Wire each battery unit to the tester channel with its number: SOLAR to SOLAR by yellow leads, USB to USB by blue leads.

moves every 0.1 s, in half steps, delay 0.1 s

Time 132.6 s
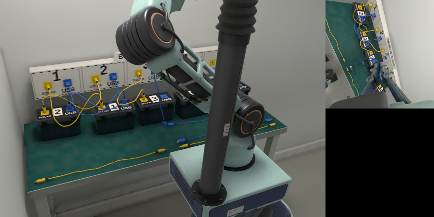C531 R498574514478582554468442575006e493547397

R471508484497500500500e494512489
hold
hold
hold
hold
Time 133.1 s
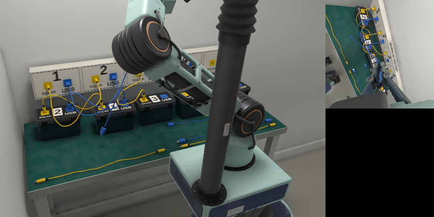C531 R491576510479583552468444576006e491550394

hold
R470508485497500500500
R441518469496500499500e487530476
R430526460496500496500e481540473
R434532464494498497500e485534478
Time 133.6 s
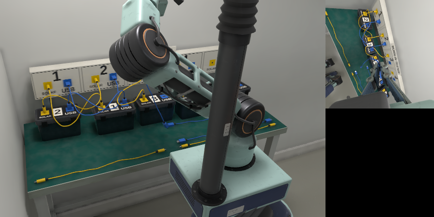C531 R483579506480584551468445577006e490553391

R443542470493498499500e488530480
R456554477493500499500e490528485
R484564490493500499500e490520493
R516570504491500497500e492508503
R538568515491500497500e495498514
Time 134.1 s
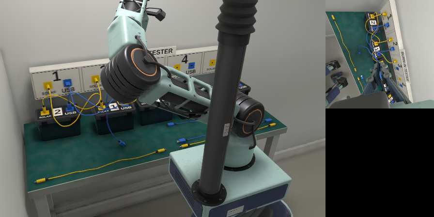C531 R473593500482587545466451580006e486562386

R544564518491500497500e493494521
R547562520491500497500e492490528
R548558522491500494500e492486534
R554560522490500496500e492484540
R554558522490500496500e494484544
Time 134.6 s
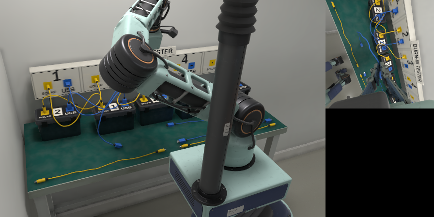C531 R485610506484591537464459584006e484560392

R551556522491500494500e492486548
R553554523491500494500e492484554
R553554523490500496500e494484558
R554554524490500496500e495486562
R553556523490500496500e496490568
